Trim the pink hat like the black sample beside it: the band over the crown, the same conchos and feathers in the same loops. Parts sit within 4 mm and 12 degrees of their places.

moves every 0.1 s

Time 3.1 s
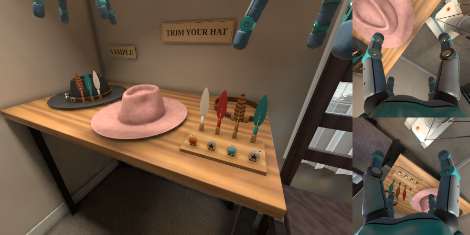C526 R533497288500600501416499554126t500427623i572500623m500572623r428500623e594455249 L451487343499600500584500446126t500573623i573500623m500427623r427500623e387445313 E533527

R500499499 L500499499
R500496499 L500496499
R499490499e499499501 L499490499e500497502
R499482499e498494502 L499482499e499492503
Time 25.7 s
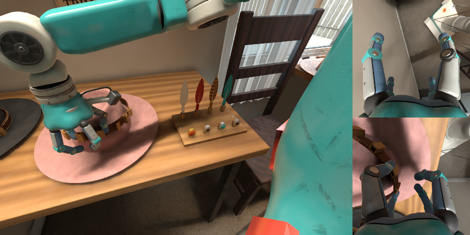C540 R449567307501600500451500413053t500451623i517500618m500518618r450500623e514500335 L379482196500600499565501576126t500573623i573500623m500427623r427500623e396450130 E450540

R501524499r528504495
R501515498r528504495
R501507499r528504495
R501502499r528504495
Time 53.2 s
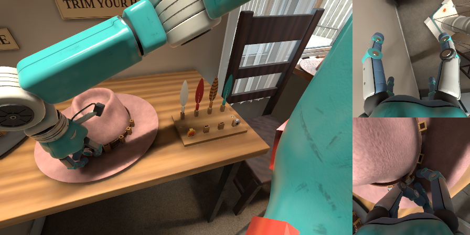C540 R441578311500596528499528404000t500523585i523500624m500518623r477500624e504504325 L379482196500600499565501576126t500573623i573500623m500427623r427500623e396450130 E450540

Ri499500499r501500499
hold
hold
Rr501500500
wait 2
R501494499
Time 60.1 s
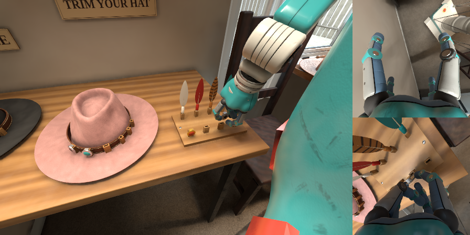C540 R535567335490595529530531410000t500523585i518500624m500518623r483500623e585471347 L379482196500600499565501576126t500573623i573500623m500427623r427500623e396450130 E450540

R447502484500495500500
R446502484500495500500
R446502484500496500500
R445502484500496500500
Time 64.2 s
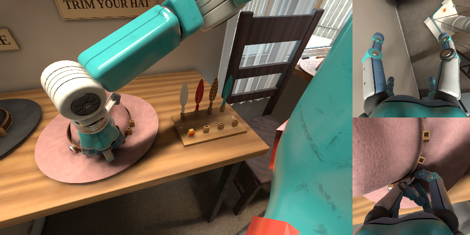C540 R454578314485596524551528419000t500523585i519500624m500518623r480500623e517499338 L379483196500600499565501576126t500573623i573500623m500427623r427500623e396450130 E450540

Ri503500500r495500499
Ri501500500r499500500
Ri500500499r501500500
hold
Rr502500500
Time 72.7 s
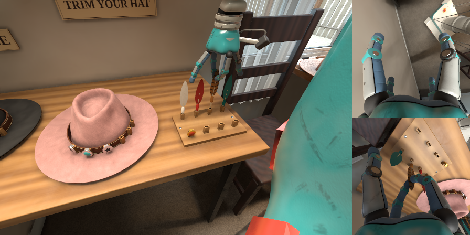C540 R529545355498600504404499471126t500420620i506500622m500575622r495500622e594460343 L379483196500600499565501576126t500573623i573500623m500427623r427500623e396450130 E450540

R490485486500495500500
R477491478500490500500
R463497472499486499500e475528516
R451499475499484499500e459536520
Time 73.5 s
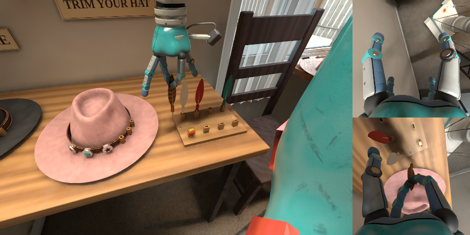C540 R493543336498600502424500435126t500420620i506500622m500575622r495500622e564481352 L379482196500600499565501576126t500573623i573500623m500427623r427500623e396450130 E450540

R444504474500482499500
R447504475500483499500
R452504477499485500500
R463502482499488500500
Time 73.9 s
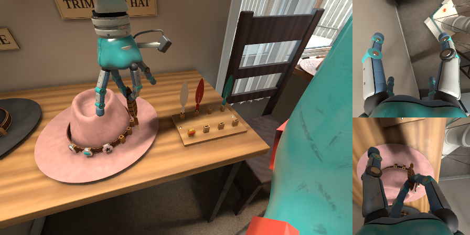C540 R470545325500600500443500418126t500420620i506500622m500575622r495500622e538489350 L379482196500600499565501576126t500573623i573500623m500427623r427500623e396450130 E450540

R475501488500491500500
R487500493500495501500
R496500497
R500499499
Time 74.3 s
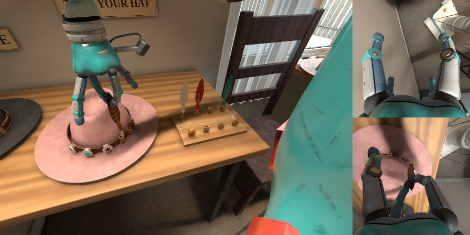C540 R462545322500600500450500413126t500420620i506500622m500575622r495500622e530490348 L379482196500600499565501576126t500573623i573500623m500427623r427500623e396450130 E450540

hold
hold
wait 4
R500499501
R499500503501500501500
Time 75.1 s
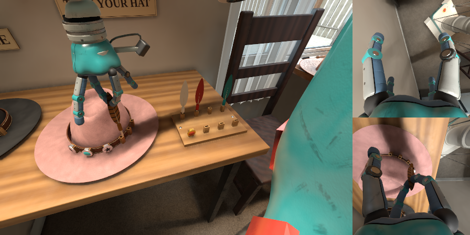C540 R462546322499600500450500413126t500420620i506500622m500575622r495500622e530490348 L379482196500600499565501576126t500573623i573500623m500427623r427500623e396450130 E450540

R498500504502500502500
R498500504502500502500
R497500504
R497501504
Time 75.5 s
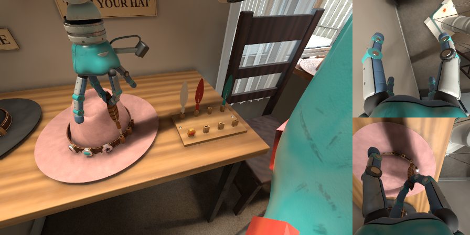C540 R461546324497600502450501413126t500420620i506500622m500575622r495500622e531490348 L379482196500600499565501576126t500573623i573500623m500427623r427500623e396450130 E450540

R498501502
R500501500
R500502499
R500503498
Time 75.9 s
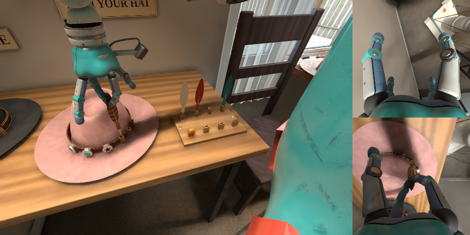C540 R460548324497600502450501413126t500420620i506500622m500575622r495500622e530491348 L379482196500600499565501576126t500573623i573500623m500427623r427500623e396450130 E450540

R500504499
R500504499
R501504499
R501504498
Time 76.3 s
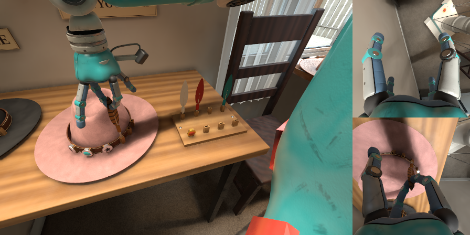C540 R460550324497600502450500413126t500420620i506500622m500575622r495500622e530492347 L379482196500600499565501576126t500573623i573500623m500427623r427500623e396450130 E450540

R501504498
R501504498
R501505499
R501505499
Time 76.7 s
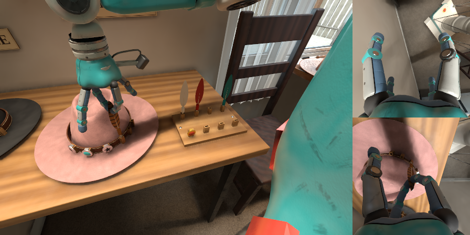C540 R460553323497600502450500413126t500420620i506500622m500575622r495500622e530493347 L379482196500600499565501576126t500573623i573500623m500427623r427500623e396450130 E450540

R501504499
R500502500
R500500500
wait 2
Ri506500500r494500500
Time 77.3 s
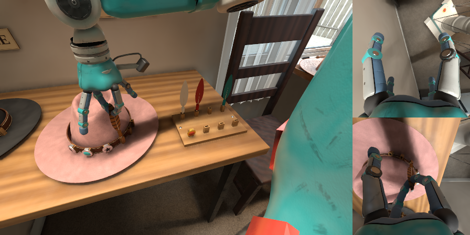C540 R460554323497600502450500413126t500420620i506500622m500575622r495500622e530494346 L379482196500600499565501576126t500573623i573500623m500427623r427500623e396450130 E450540

hold
Ri506500500r494500500
Ri507500500r492500501
Ri503500501r495500501
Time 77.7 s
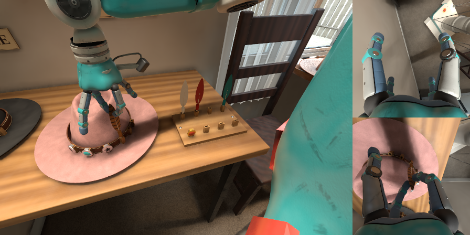C540 R460554323497600502450500413126t500420620i512500621m500575622r489500622e530494346 L379482196500600499565501576126t500573623i573500623m500427623r427500623e396450130 E450540

Rr497500501
Rr500500501
Ri499500501
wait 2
R501494499
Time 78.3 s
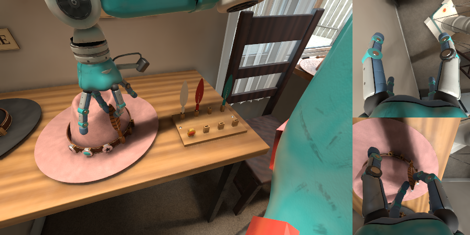C540 R460554323497600502450500413126t500420620i513500623m500575622r487500623e530494346 L379482196500600499565501576126t500573623i573500623m500427623r427500623e396450130 E450540

R501488499
R500480500
R501475500
R505474502500501500500
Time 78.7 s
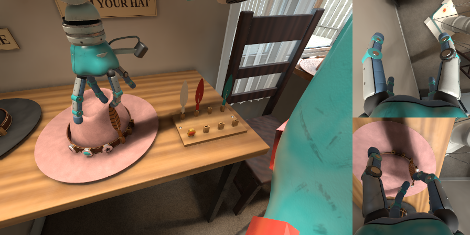C540 R461546323497600502450501413126t500420620i513500623m500575622r487500623e530490348 L379482196500600499565501576126t500573623i573500623m500427623r427500623e396450130 E450540

R512476504500503500500
R529485512500508500500
R545495520499512500500
R554500524499515500500
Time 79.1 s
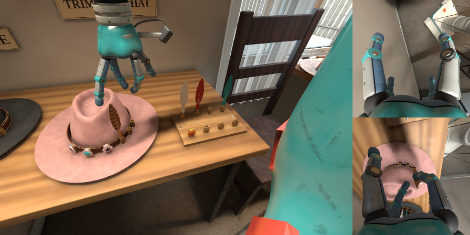C540 R472540329497600502441500419126t500420620i513500623m500575622r487500623e543486352 L379482196500600499565501576126t500573623i573500623m500427623r427500623e397450130 E450540

R557500525499515500500
R557499525499515500500
R557499525499516499500
R558500525499516499500
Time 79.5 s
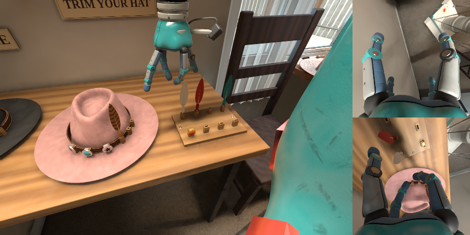C540 R500541342498600501421499438126t500420620i513500623m500575622r487500623e570479352 L379482196500600499565501576126t500573623i573500623m500427623r427500623e396450130 E450540

R557500525500515500500
R557499525500515500500
R557499525499515499500
R553499523499515499500
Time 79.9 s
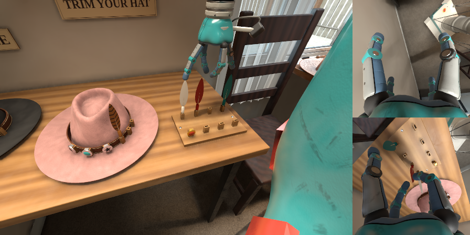C540 R525541353499600501409499458126t500420620i513500623m500575622r487500623e591463345 L379482196500600499565501576126t500573623i573500623m500427623r427500623e396450130 E450540

R548499522500513500500
R538499517500510500500
R526499511500507500500
R514499506500504500500
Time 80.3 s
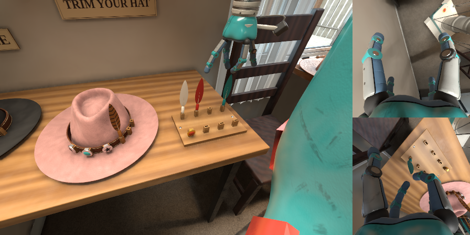C540 R539541359498600501405499470126t500420620i513500623m500575622r487500623e598450338 L379482196500600499565501576126t500573623i573500623m500427623r427500623e396450130 E450540

R506499502
hold
hold
R500499500
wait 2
R500506497502500500500
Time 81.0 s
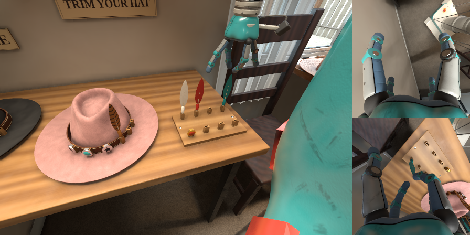C540 R540541360499600501404499471126t500420620i513500623m500575622r487500623e599449337 L379482196500600499565501576126t500573623i573500623m500427623r427500623e396450130 E450540

R500513495503500500500
R501518496502500500500
R501519499
R500516500501500500500
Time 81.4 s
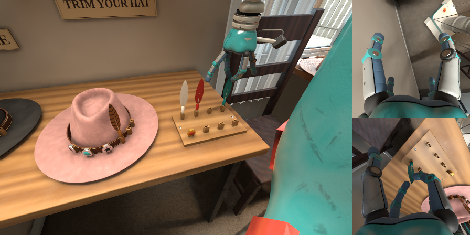C540 R541548359499600504404500471126t500420620i513500623m500575622r487500623e598454339 L379482196500600499565501576126t500573623i573500623m500427623r427500623e396450130 E450540

R500511500
R500505500
hold
hold
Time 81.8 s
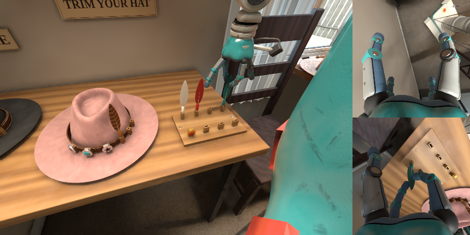C540 R540552359499600504404500471126t500420620i513500623m500575622r487500623e598457340 L379482196500600499565501576126t500573623i573500623m500427623r427500623e396450130 E450540

hold
Ri494500500r507500500
hold
Ri493500499r507500499
Ri495500499
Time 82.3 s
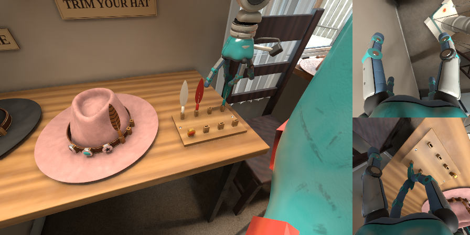C540 R540552359499600504404500471126t500420620i508500623m500575622r492500623e598457340 L379482196500600499565501576126t500573623i573500623m500427623r427500623e396450130 E450540

Rr503500499
Ri497500499r502500499
Ri496500498r504500498
Ri495500497r505500497
Ri494500496r506500496
Ri493500496r507500495
Ri493500496r508500495
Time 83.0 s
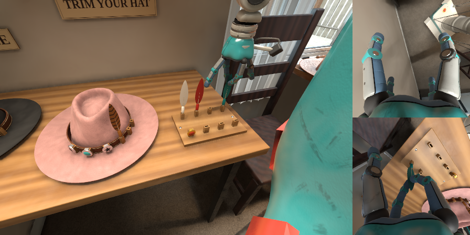C540 R540552359499600504404500471126t500420620i506500622m500575622r494500622e598456340 L379482196500600499565501576126t500573623i573500623m500427623r427500623e396450130 E450540

hold
R501498499
R501494499
R500488500
R500482500
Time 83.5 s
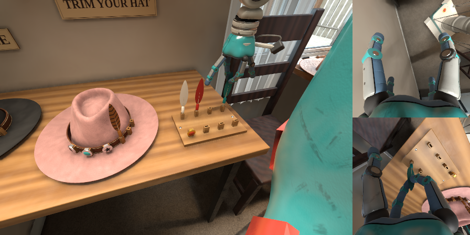C540 R540550359499600504404500471126t500420620i506500622m500575622r494500622e598455339 L379482196500600499565501576126t500573623i573500623m500427623r427500623e396450130 E450540

R499480499
R495481496500497500500
R489485492499494500500
R477491484499489500500
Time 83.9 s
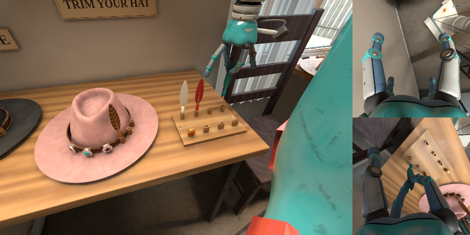C540 R539543358499600504405500468126t500420620i506500622m500575622r494500622e598450338 L379482196500600499565501576126t500573623i573500623m500427623r427500623e396450130 E450540

R466497477499484499500e486524515
R457499473499480499500
R450499473500478499500
R447500477500477499500
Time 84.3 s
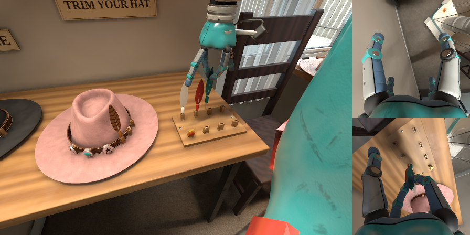C540 R520542346499600503419501442126t500420620i506500622m500575622r494500622e589465346 L379483196500600499565501576126t500573623i573500623m500427623r427500623e396450130 E450540

R445500482499477500500
R445501484499477500500
R445503484499477499500
R444504485500478499500
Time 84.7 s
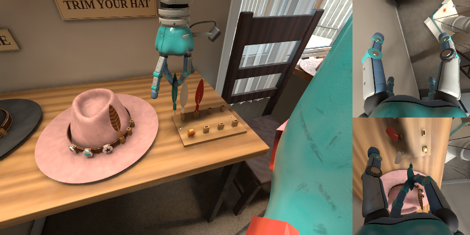C540 R498543339499600502441501419126t500420620i506500622m500575622r494500622e566481352 L379483196500600499565501576126t500573623i573500623m500427623r427500623e396450130 E450540

R445505486500478500500
R450505487499479500500
R456504488499482500500
R466503491500486500500
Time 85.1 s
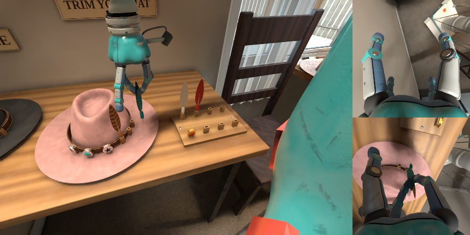C540 R473546333500600500473500404126t500420620i506500622m500575622r494500622e543488351 L379483196500600499565501576126t500573623i573500623m500427623r427500623e396450130 E450540

R477502494500490500500
R488500497500495500500
R496499499
hold
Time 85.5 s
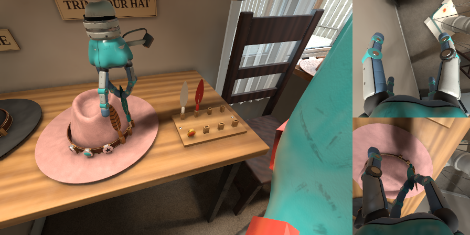C540 R466546331501600500482500402126t500420620i506500622m500575622r494500622e536489349 L379483196500600499565501576126t500573623i573500623m500427623r427500623e396450130 E450540

hold
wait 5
R499499500
R497499501501499500500
R496500501
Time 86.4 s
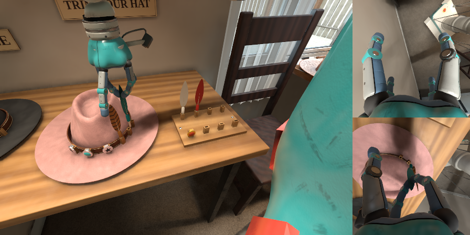C540 R465547332501600501482501402126t500420620i506500622m500575622r494500622e535489349 L379483196500600499565501576126t500573623i573500623m500427623r427500623e396450130 E450540

R496500502
R496500502
R497500501
R499501500
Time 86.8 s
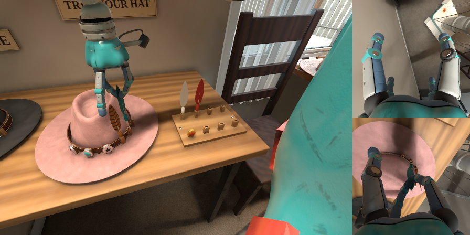C540 R464547333501600501482501402126t500420620i506500622m500575622r494500622e534489349 L379483196500600499565501576126t500573623i573500623m500427623r427500623e396450130 E450540

R500502499
R500503499
R500504499
R501504499
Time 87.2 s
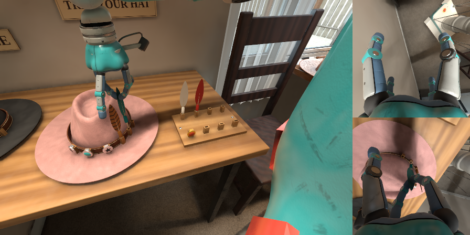C540 R463549332501600501482501402126t500420620i506500622m500575622r494500622e533490348 L379483196500600499565501576126t500573623i573500623m500427623r427500623e396450130 E450540

R501504499
R501504499
R501504499
R501504498
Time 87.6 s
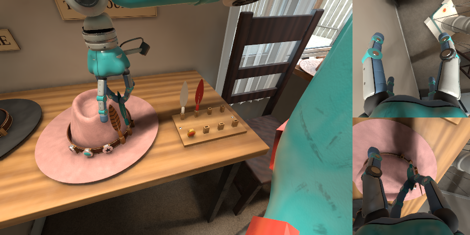C540 R463551332501600501482501402126t500420620i506500622m500575622r494500622e534492348 L379483196500600499565501576126t500573623i573500623m500427623r427500623e396450130 E450540

R502504498
R501504498
R501504499
R501504500
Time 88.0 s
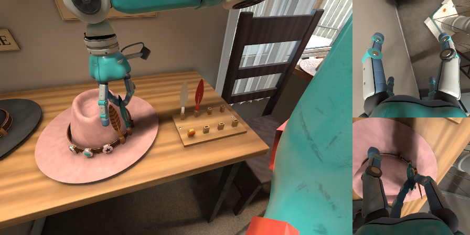C540 R464554332501600501482501402126t500420620i506500622m500575622r494500622e534493348 L379483196500600499565501576126t500573623i573500623m500427623r427500623e396450130 E450540

hold
hold
hold
hold
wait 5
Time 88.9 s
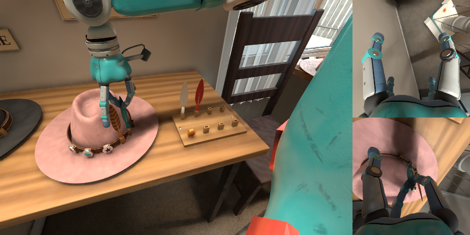C540 R464554332501600501482501402126t500420620i506500622m500575622r494500622e534493348 L379483196500600499565501576126t500573623i573500623m500427623r427500623e396450130 E450540

hold
Ri503500500r497500500
Ri506500500r494500500
Ri506500500r494500500
Ri506500500r494500500
R500499499i505500501r495500501
